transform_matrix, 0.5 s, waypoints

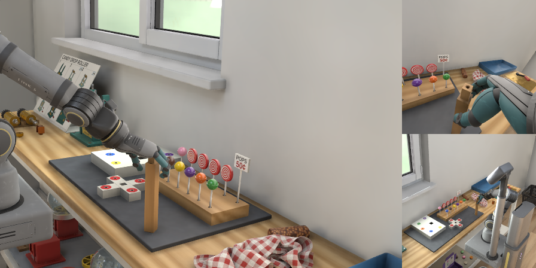R 359 -231 167, 43 32 -84, 59 -81 0, 46, tips 13 10 104, 18 69 105, 3 69 105. Base. Camera -175 -1154 546, 56 78 -26, 82 -57 5
matrix: 0.680 0.590 0.435 0.359 0.497 -0.807 0.317 -0.231 0.538 0.000 -0.843 0.167; gripper: 0.046; thumb: 0.013 0.010 0.104; index: 0.018 0.069 0.105; middle: 0.003 0.069 0.105
base: 0.000 0.000 0.000

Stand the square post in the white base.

matrix: 0.686 0.582 0.437 0.361 0.491 -0.813 0.313 -0.229 0.538 0.000 -0.843 0.165; gripper: 0.036; thumb: 0.013 0.016 0.104; index: 0.018 0.064 0.105; middle: 0.003 0.064 0.105
base: 0.001 0.000 -0.001
